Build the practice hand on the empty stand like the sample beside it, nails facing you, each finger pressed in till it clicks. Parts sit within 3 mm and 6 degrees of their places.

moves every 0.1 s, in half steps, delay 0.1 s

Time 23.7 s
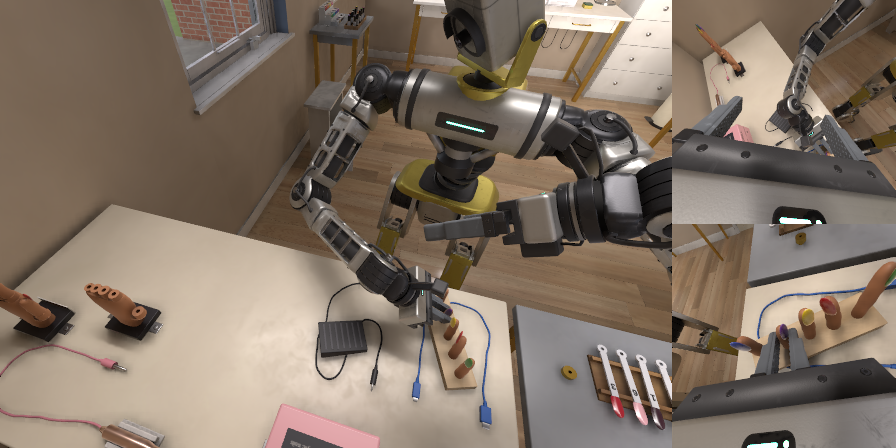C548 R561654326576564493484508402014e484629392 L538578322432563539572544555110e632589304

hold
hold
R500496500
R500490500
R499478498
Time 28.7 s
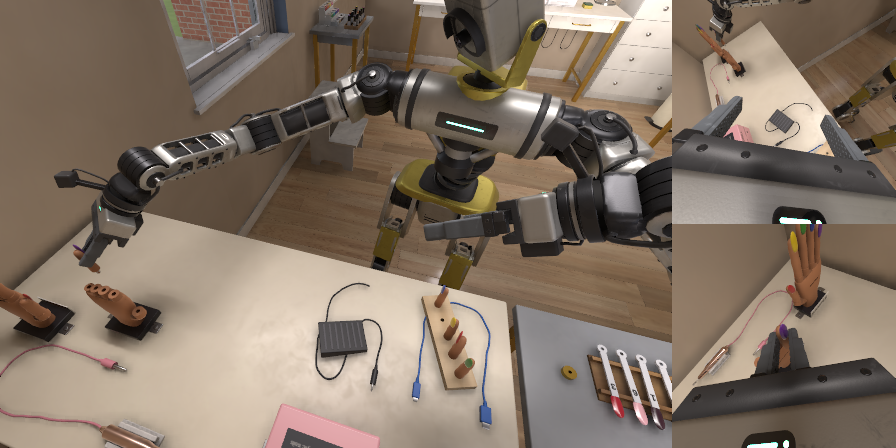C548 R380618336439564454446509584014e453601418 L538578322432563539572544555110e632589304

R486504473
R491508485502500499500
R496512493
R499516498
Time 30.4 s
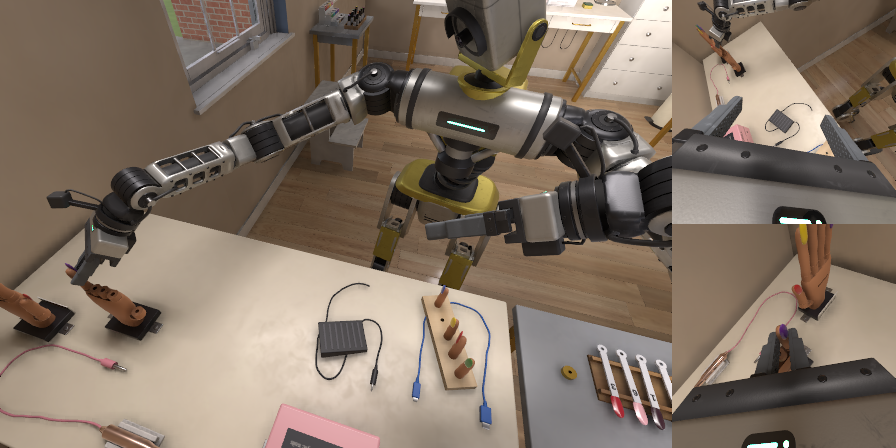C548 R376624330438563453447510584014e455601410 L539577322432562539571544555110e632589304

R500524500
R503514501
R501508502
R501504502
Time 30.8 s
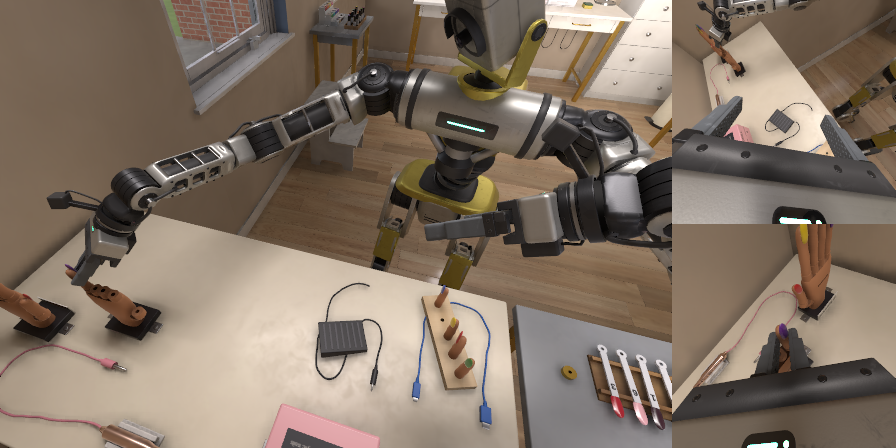C548 R376625330438563454447509584014e455601410 L539578322432562539572544555110e632589304

R501502502
hold
hold
R501502502502500499511
hold
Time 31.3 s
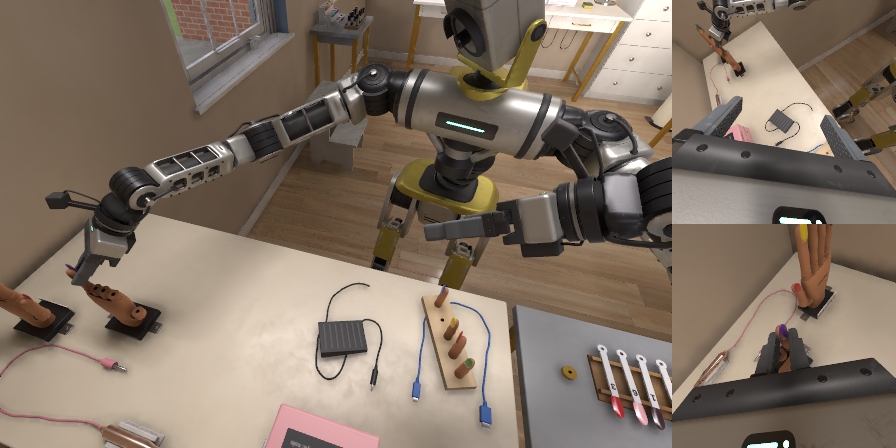C548 R376625330439564454447509584014e455601410 L538578322432563539572544555110e632589304

hold
hold
hold
R502500499
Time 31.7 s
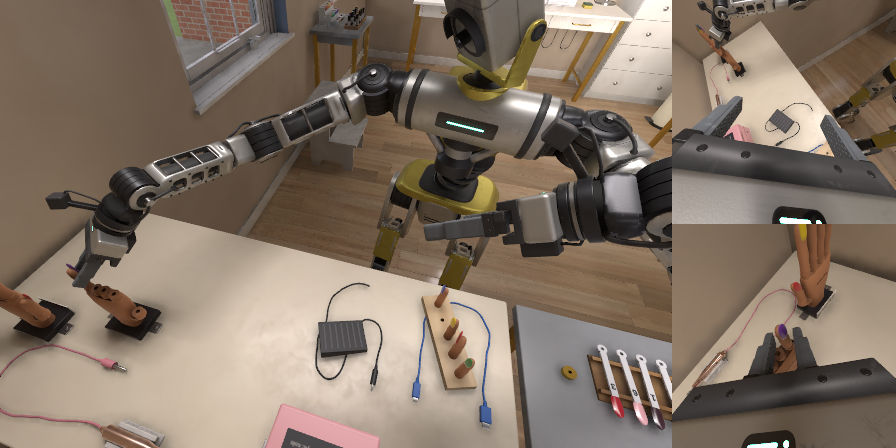C548 R377625330439565455447509584025e455601410 L538578322432563539572544555110e632589304

R508500505
R517500513
R533500520500498500500
R556502522500494500500
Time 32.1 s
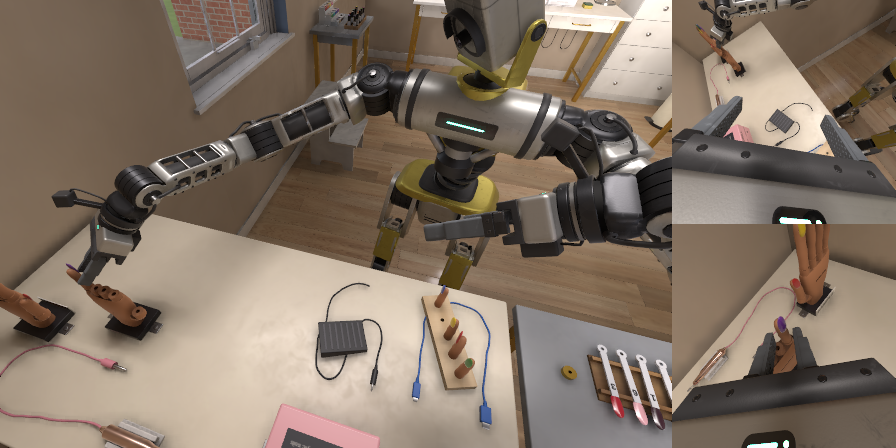C548 R379625332439565455447509584025e455602413 L538578322432562539572544555110e632589304

R577504519502486499500
R594506508504478500500
R605506499504474500500
R612508495504472500500
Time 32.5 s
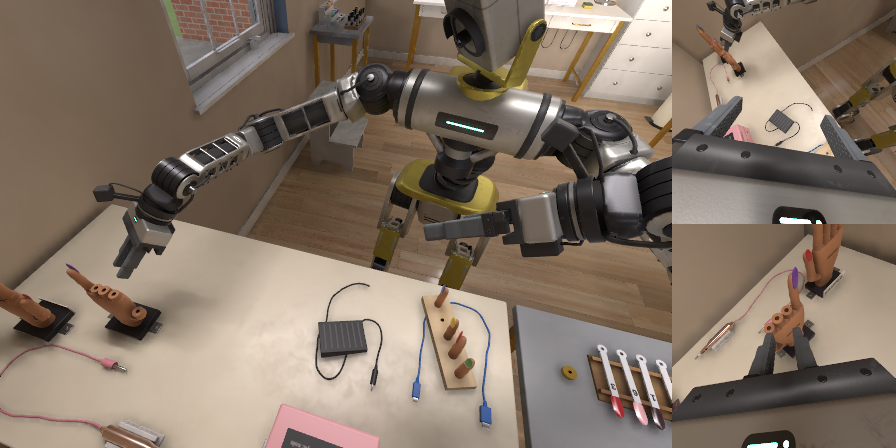C548 R397626335444566449437507577025e454606427 L538578322432562539572544555110e632589304

R612506495504472500500
R612508495506470499500
R613508497506470499500
R615508496504470500500
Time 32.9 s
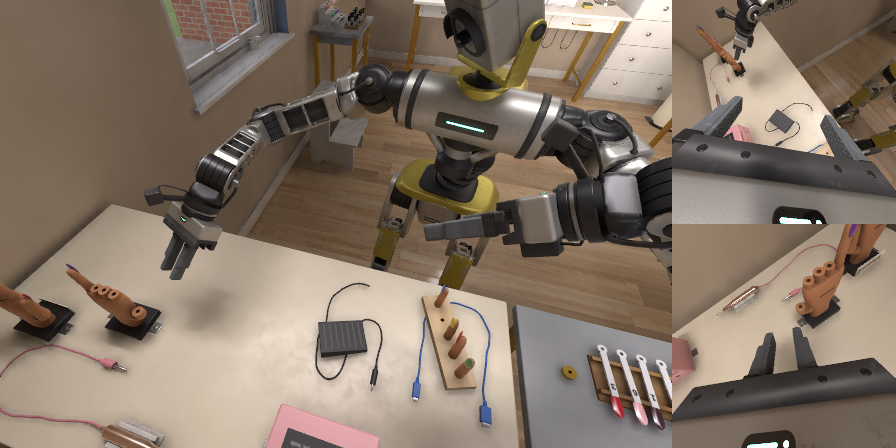C548 R421627334456568441422504563025e454606436 L538578322432562539572544555110e632589304

R615506496504470500500
R613506497504470500500
R611508498506470499500
R611508498506472499500
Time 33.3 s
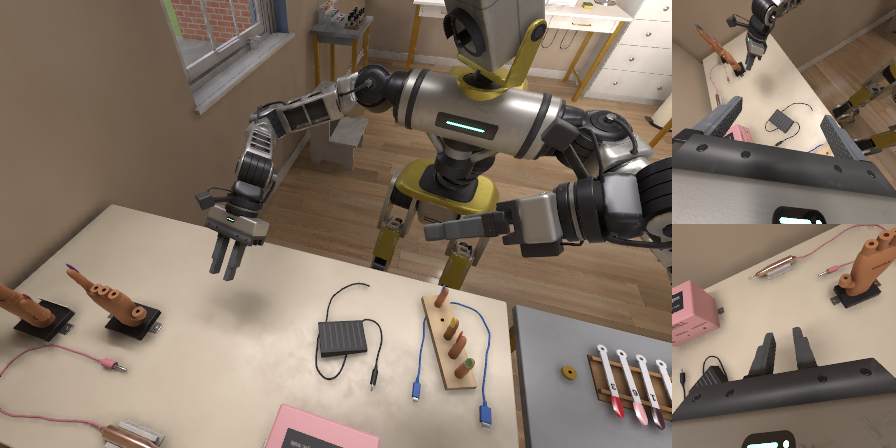C548 R446628334470570435410502544025e455606439 L538578322432562539572544555110e632589304

R613506497504472500500
R613506497504470500500
R614508498504470500500
R614506498504470500500
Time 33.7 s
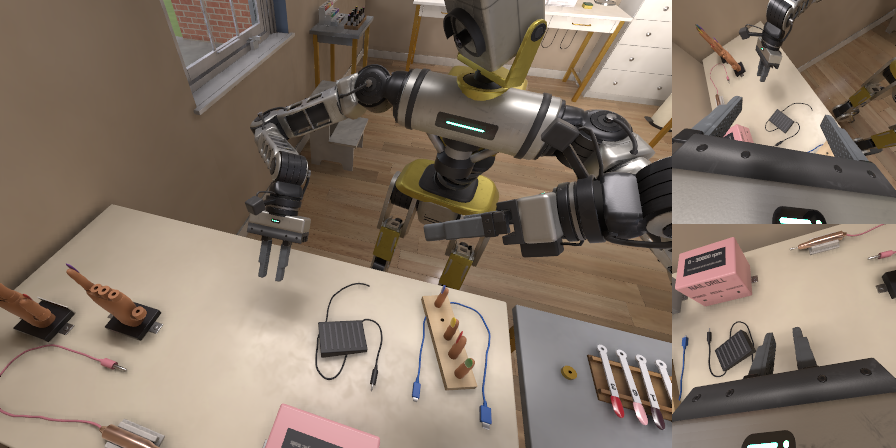C548 R470630334484572433403501524025e456609437 L538578322432563539572544555110e632589304

R612506499506472499500
R611508498506472499500
R611508498504470500500
R612506499505470501500
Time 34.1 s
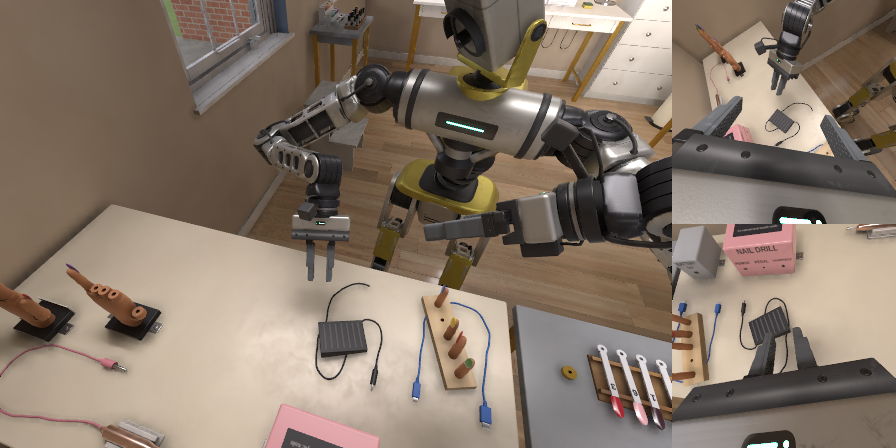C548 R495631334499575434400501503025e458615428 L538578322432563539572544555110e632589304

R611506502505472501500
R611506502504472500500
R613506501504472500500
R613508501506470499500
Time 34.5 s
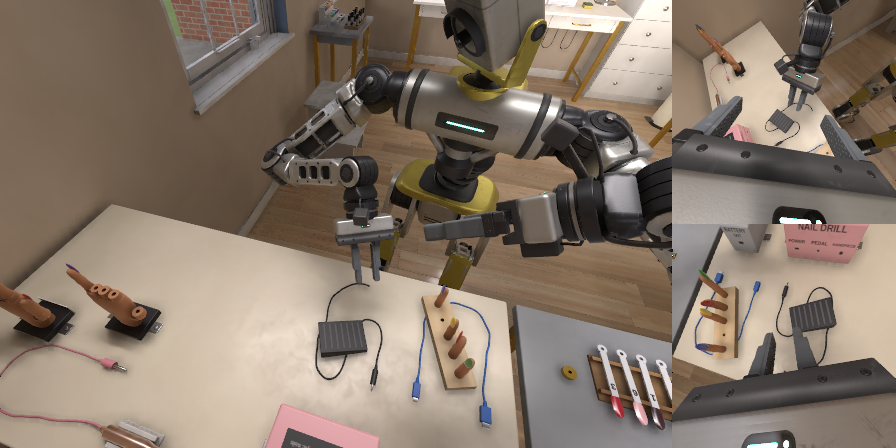C548 R519633334512577437402500481025e464621415 L538578322432563539572544555110e632589304

R610508500506470499500
R610506500504472500500
R609506501504472500500
R603506503504472500500
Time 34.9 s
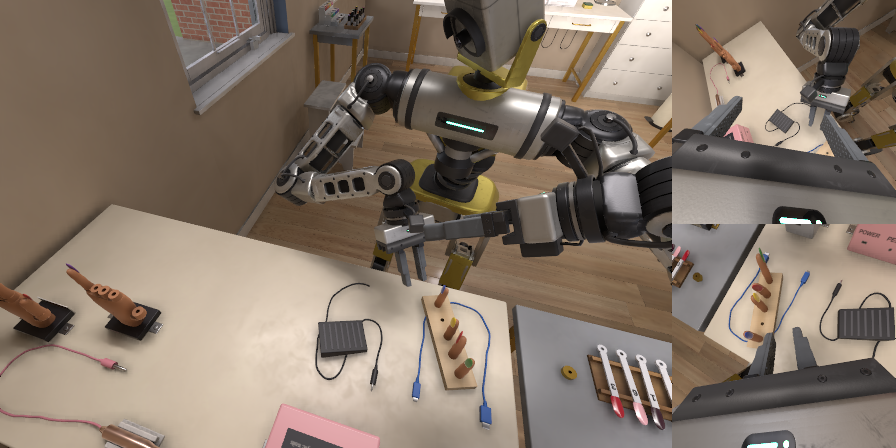C548 R544634334525579445408501460025e474625399 L538578322432563539572544555110e631589304

R584504503504478500500
R558502502502486499500
R532502502502492499500
hold
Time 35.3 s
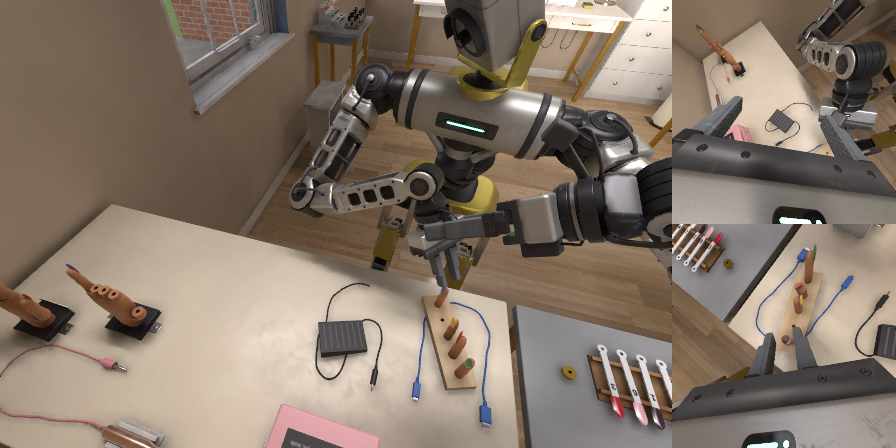C548 R559635335532581451415502448025e484626389 L538578322432563539572544555110e632589304

R502500499
hold
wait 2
R498504501
R498512501498502501500
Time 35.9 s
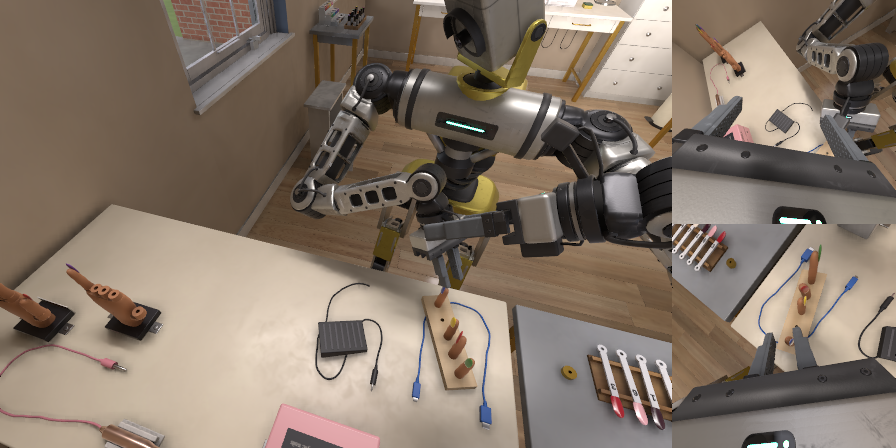C548 R560635335533581451415503447025e485626388 L538578322432562539572544555110e632589304

R498526501498504501500
R499540503500506500500
R498550501
R498552501500502500500
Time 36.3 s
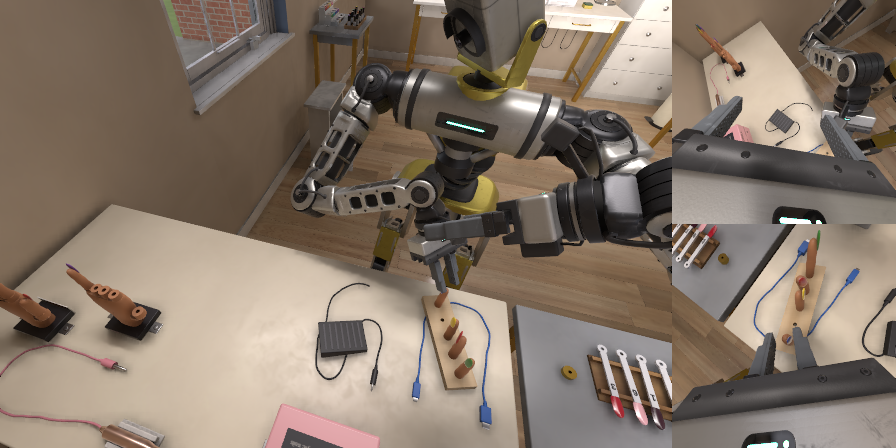C548 R560642335531581450413502450025e485629391 L538578322432563539572544555110e632589304

R498544501
R501532502
R500520500
R500510500
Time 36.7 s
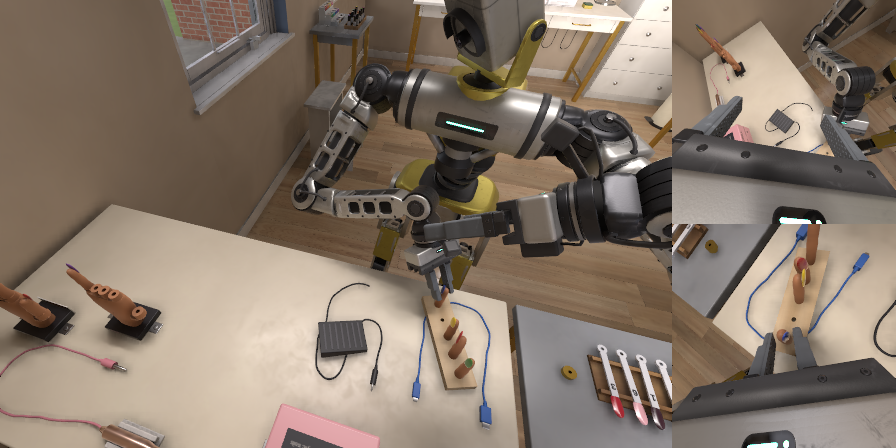C548 R560650335531581450413502450025e484632396 L538578322432563539572544555110e632589304

hold
hold
R500500500
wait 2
R500500500500500500475
hold
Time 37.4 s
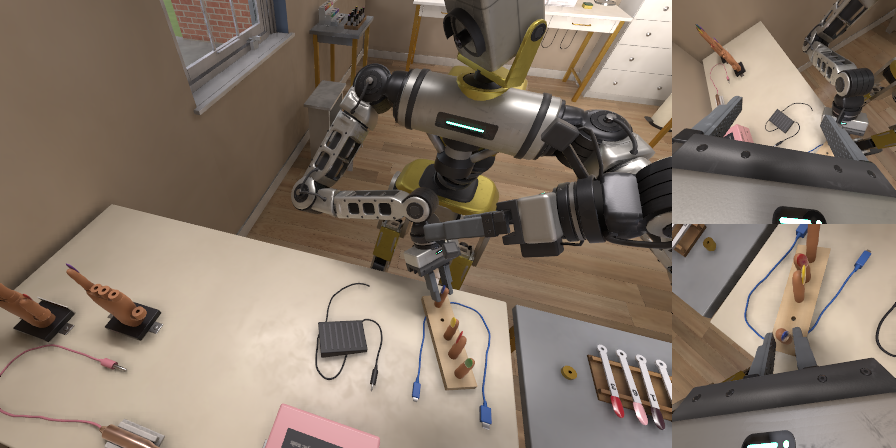C548 R560651335531581450413502450025e484632397 L538578322432563539572544555110e632589304

hold
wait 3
R500496500
R500490500
R500478500
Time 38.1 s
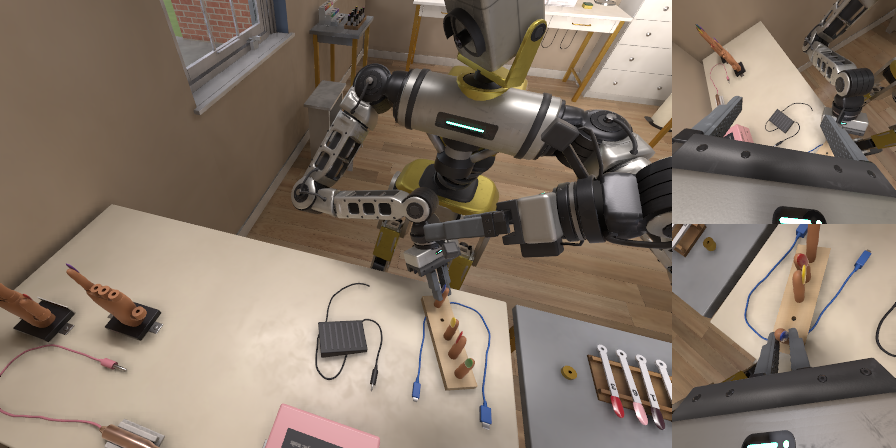C548 R560651335531581450413502450015e484632397 L538578322432563539572544555110e632589304

R500462500
R493452500500504500500
R478450499500508500500
R455458499500512500500
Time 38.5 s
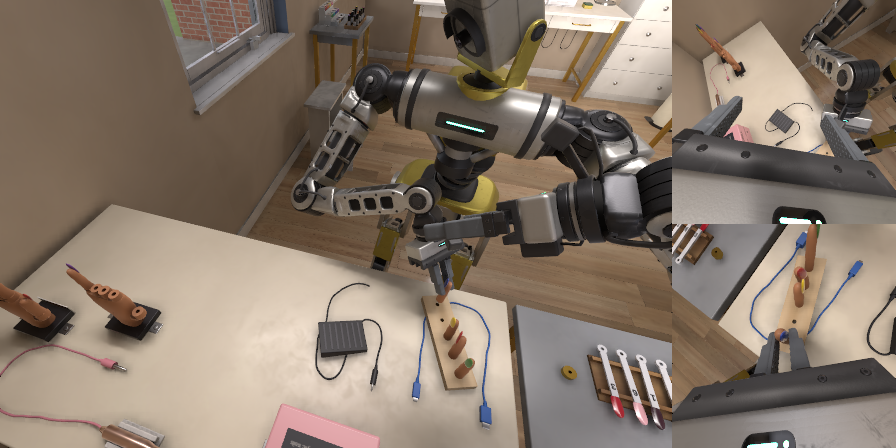C548 R559644335530581449413502451015e485630393 L538578322432562539572544555110e632589304

R426470498500520500500
R405478497500526500500
R396482498500530500500
R393484498500532500500
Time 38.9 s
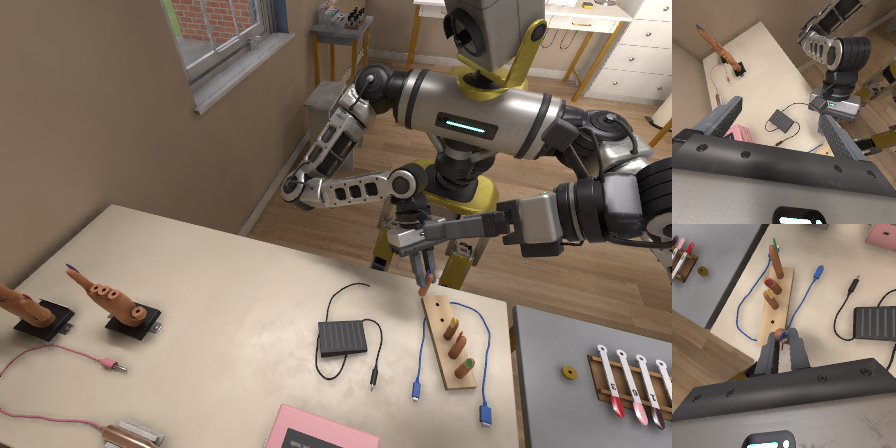C548 R545636335523581445407502464015e477626397 L538578322432562539572544555110e632589304

R391484499500532500500
R391484499500530500500
R391482499500530500500
R391482499500532500500
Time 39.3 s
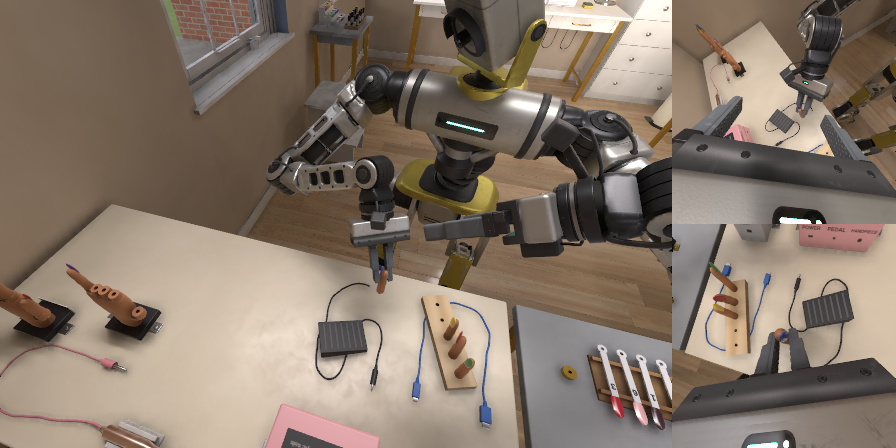C548 R521633334510580442401503486015e467622408 L538578322432562539572544555110e632589304

R392484500500532500500
R392484500501532502500
R392482500500530500500
R391482499500530500500
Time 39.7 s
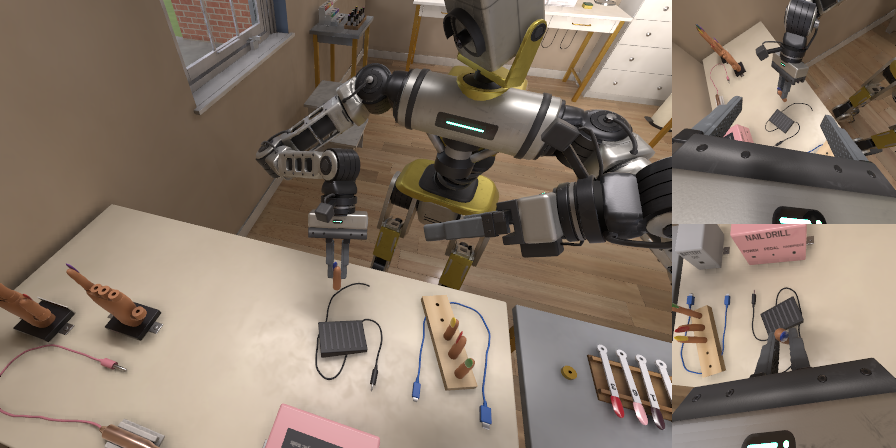C548 R498629334496581441401503510015e460617418 L538578322432562539572544555110e632589304

R391484501500530500500
R391484501500532500500
R392484500500532500500
R392482500499532503500
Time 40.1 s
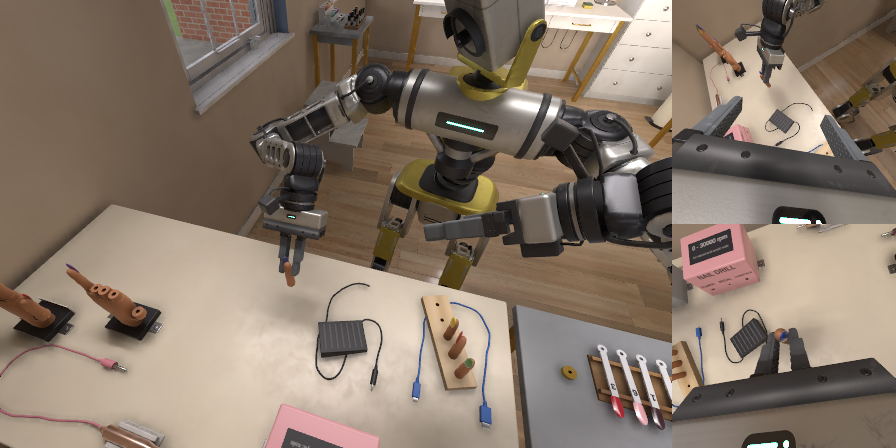C548 R474625334484581444406504533015e457611425 L538578322432562539572544555110e632589304

R392482503499530503500
R392482503500530500500
R393482502500532500500
R393484502500532500500
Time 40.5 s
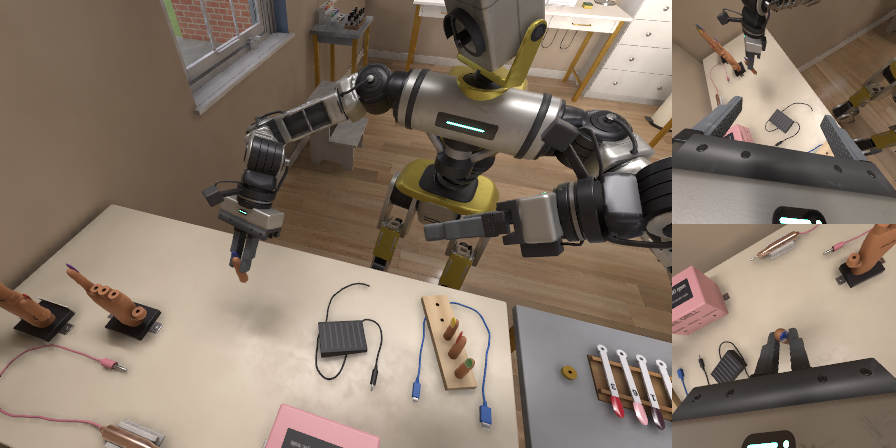C548 R450621334471581449416503553015e455607427 L538578322432563539572544555110e632589304

R393484502500530500500
R393482502498530501500
R394482504499532503500
R394482504501532502500
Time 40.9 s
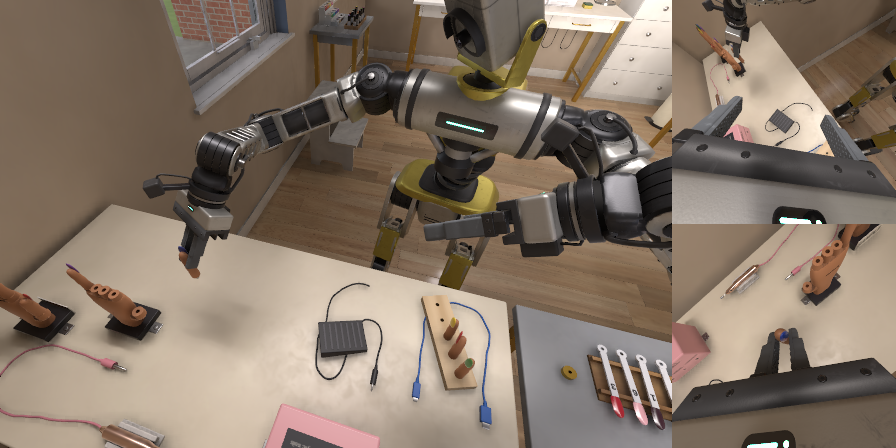C548 R427618335460581457430504572015e454604424 L538578322432563539572544555110e632589304

R394482504500530500500
R396484503500530500500
R399486503498528501500
R411490500499522503500
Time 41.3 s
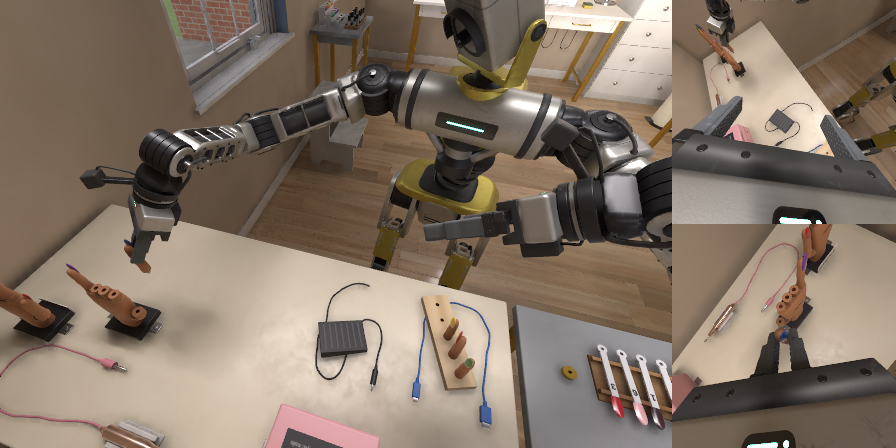C548 R403614336452581468449504586015e453599415 L538578322432563539572544555110e632589304

R427498500501516502500
R450504498
R473504498499502503500
R490504499
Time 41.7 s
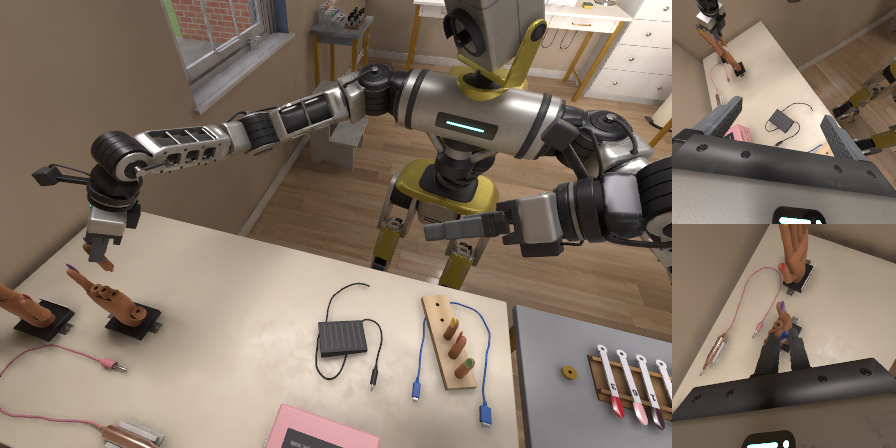C548 R387614336448581474460504592015e454593406 L538578322432563539572544555110e632589304

R497502499
hold
hold
hold
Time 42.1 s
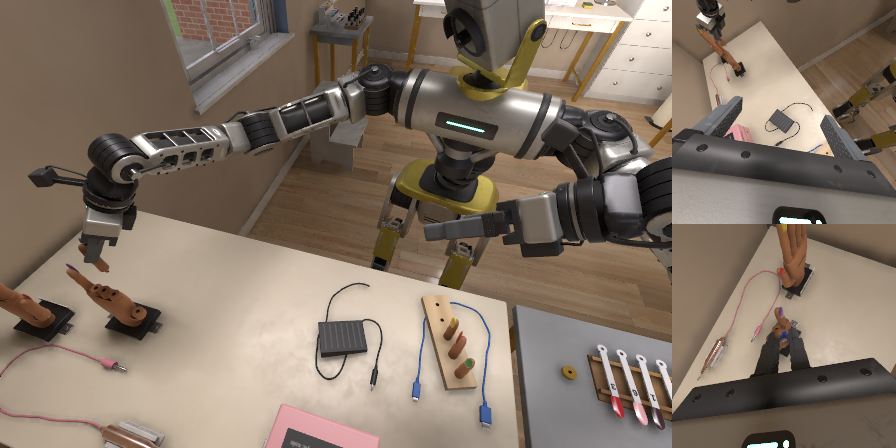C548 R386614336447581474460503592015e454593406 L538578322432563539572544555110e632589304

hold
R496500490499502498500
R491500482
R485500472497502499500
R483500468
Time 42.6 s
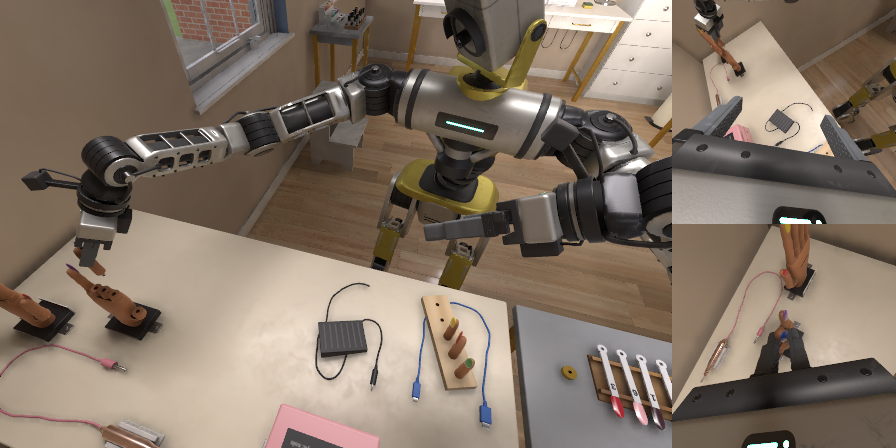C548 R385614333448581474461504592015e455592403 L538578322432563539572544555110e632589304

R487502475
R492506484498500501500
R496512493
R499516498
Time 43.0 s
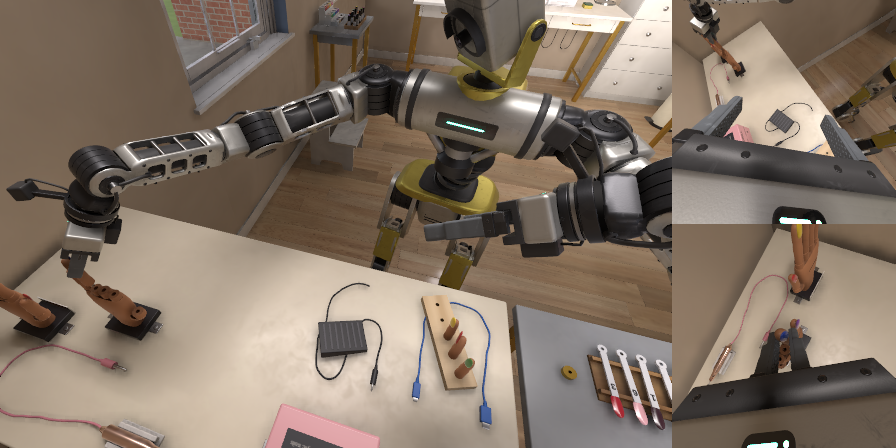C548 R382615328447581473461506592015e458587396 L538578322432563539572544555110e632589304

R498520501
R498520501
R501522502
R498526501
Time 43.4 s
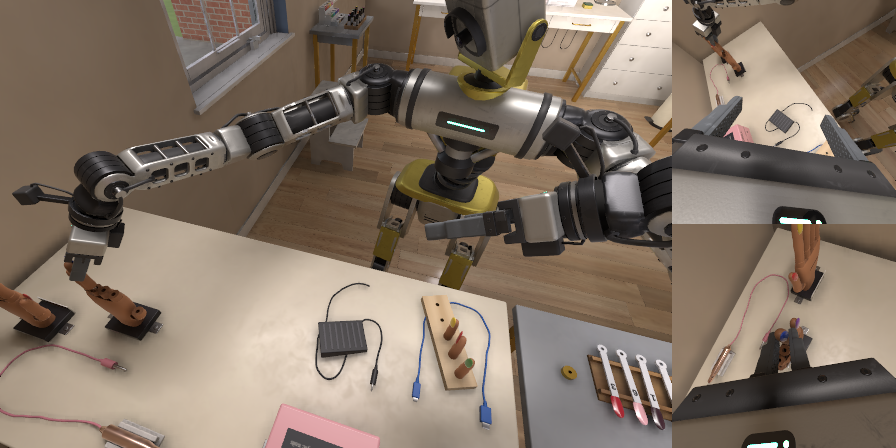C548 R382617328447580472461506592015e458589396 L539577322432562539571544555110e632589304

hold
hold
hold
R499520503
R499514503
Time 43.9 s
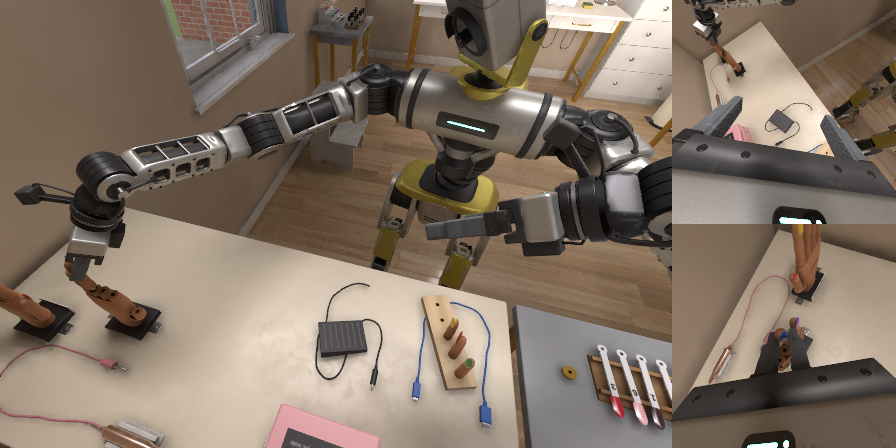C548 R382617328446579471461507592015e458589397 L539578322432562539571544555110e632589304

R498502501
R499492503
R504486510
R510484517502500499500
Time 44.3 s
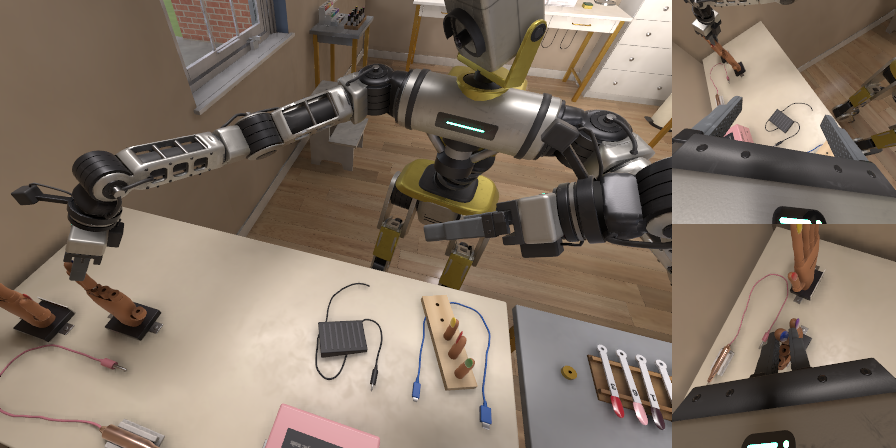C548 R382617328447580473461506592015e458588396 L538578322432563539572543555110e632589304

R515490524503498501500e484510538
R514494527503498501500
R513500525
R510498517502500499500
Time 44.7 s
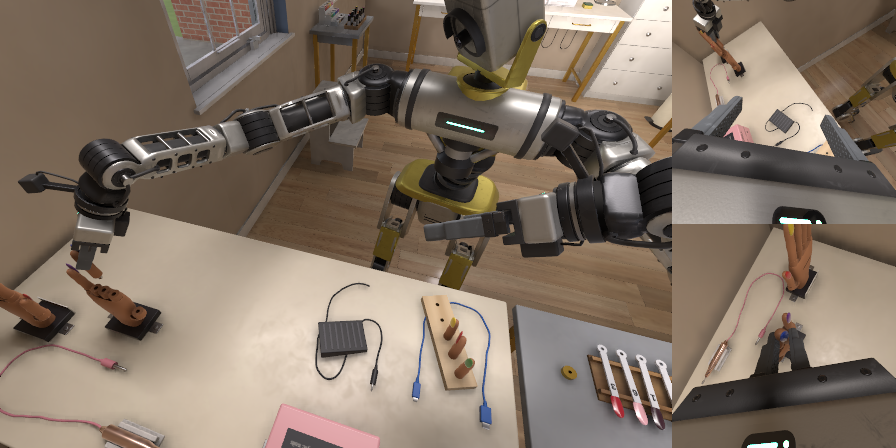C548 R385614333447581474460504592015e455590403 L538578322432562539572544555110e631589304

R505498511
hold
hold
hold
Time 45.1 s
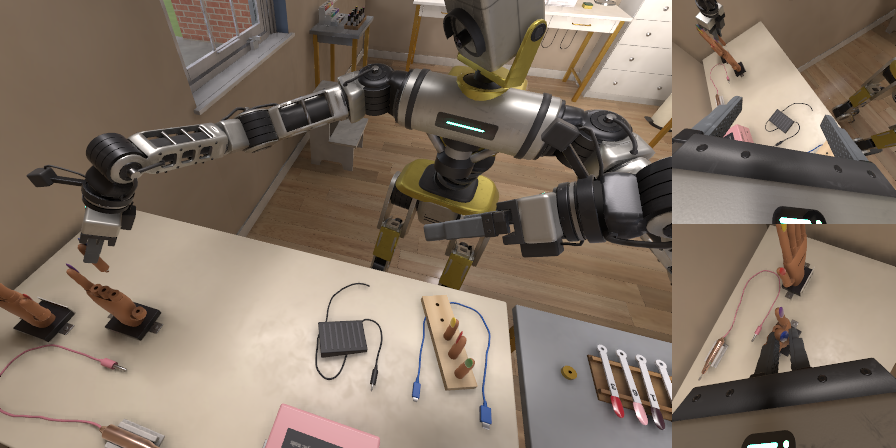C548 R386614336447581474460504592015e454591406 L538578322432562539572544555110e632589304

hold
R496500490498500501500
R491500482
R486502473498500501500
R483502468496500500500
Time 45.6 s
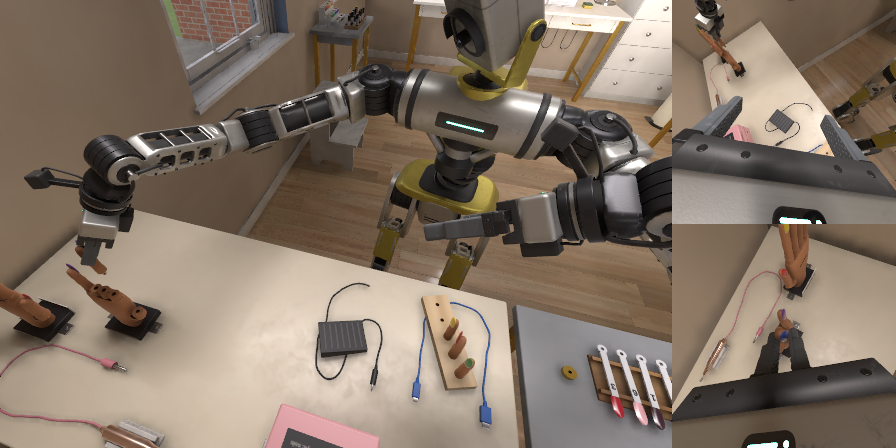C548 R385614334447581474460504592015e455591404 L538578322432563539572544555110e632589304

R487504475
R493506485
R496512493
R498516497
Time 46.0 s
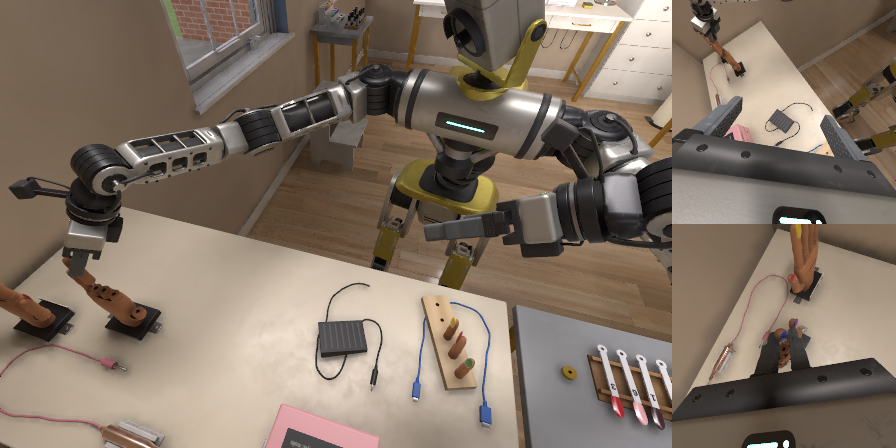C548 R382615329447580472461506592015e457587398 L538578322432563539572544555110e632589304

R498520501
R498520501
R500518500
R500512500
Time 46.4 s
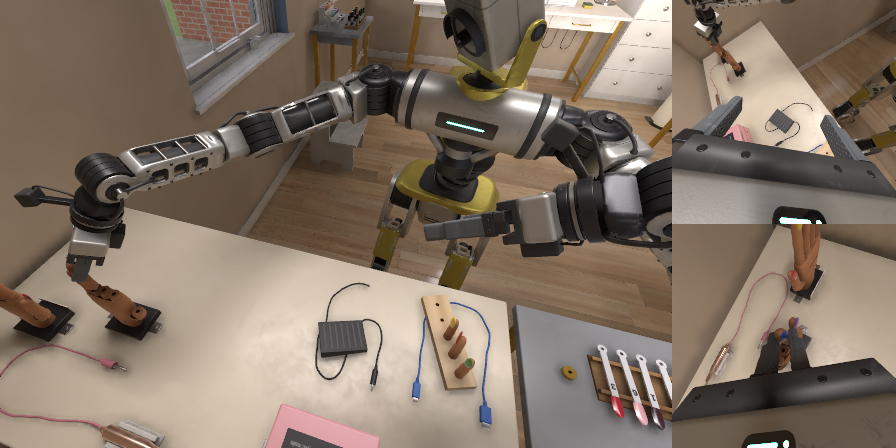C548 R382619328447580472460506592015e457589397 L538578322432563539572544555110e632589304

R500506500
hold
hold
R500512500
R497518499
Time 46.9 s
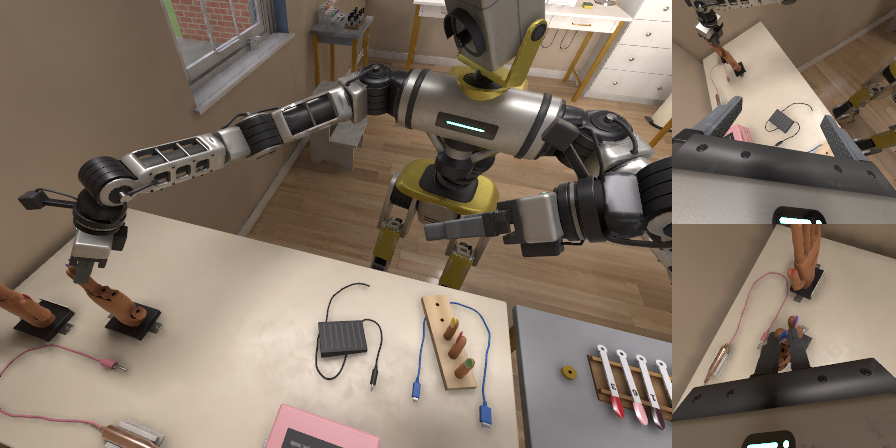C548 R382620328447580472460506592015e457589398 L539578322432562539572544555110e632589304

R497526499
R497536499
R496540500
hold
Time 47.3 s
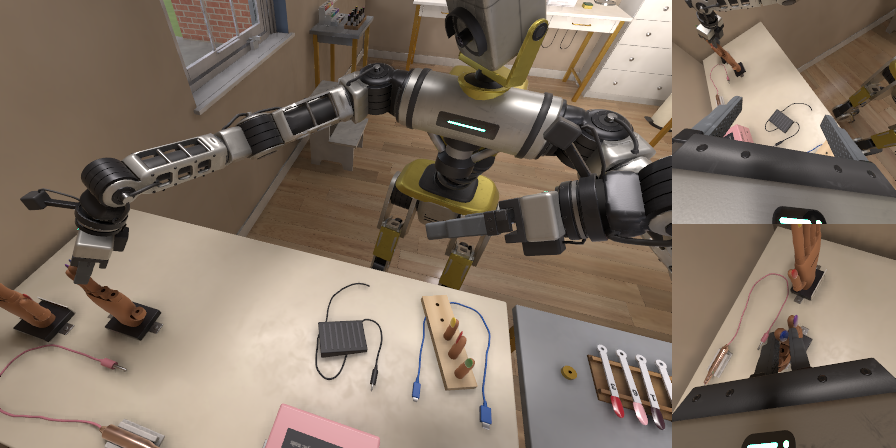C548 R382620328446579471460506592015e457590398 L539577322432562539571544555110e632589304

R497530499
R498520501
R501512502
R501506502
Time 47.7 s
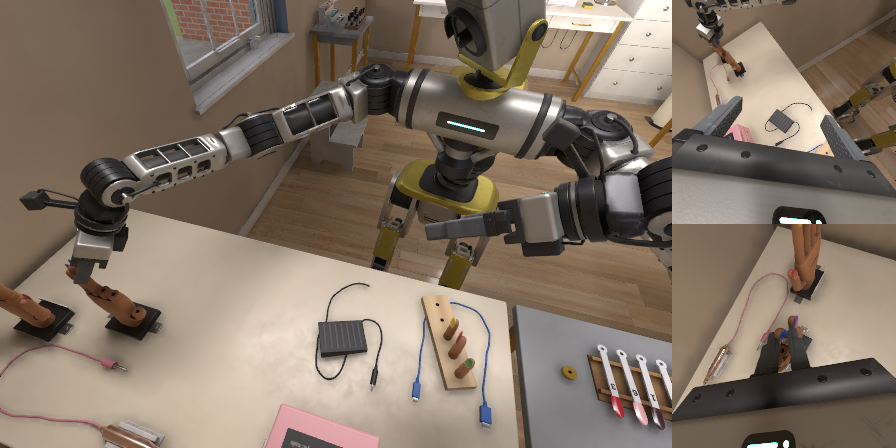C548 R382620328446579472460506592015e457590398 L539578322432562539571544555110e632589304

R501504502
hold
hold
R502504499501502497510
hold
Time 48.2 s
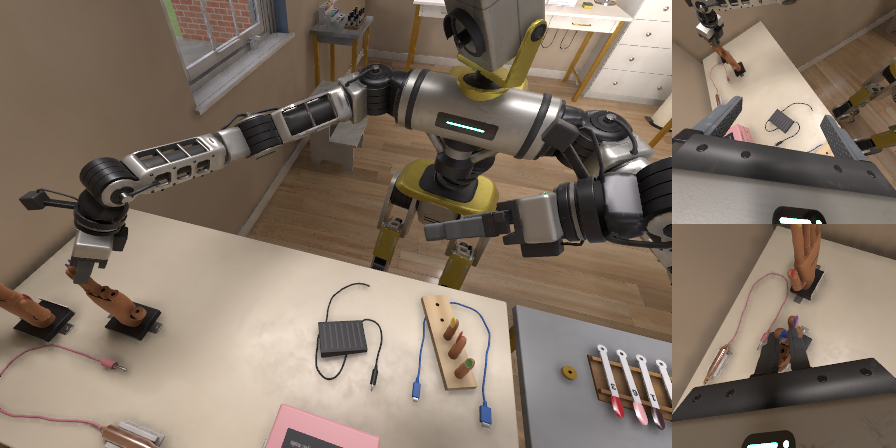C548 R382620328446579472460506592015e457590398 L539578322432563539572544555110e631589304

hold
hold
R501498502
R501500502
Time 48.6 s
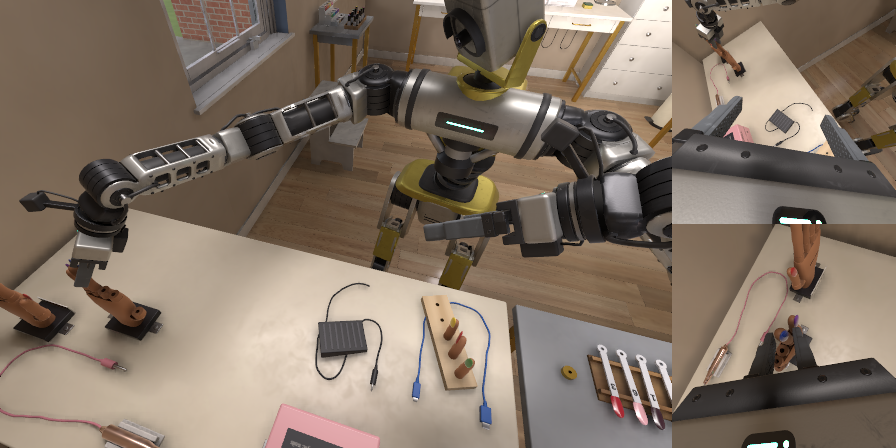C548 R382621328447580472461506592025e457590397 L538578322432563539572544555110e631589304

R508502505
R520500509
R536500513500496500500
R557502512498490501500
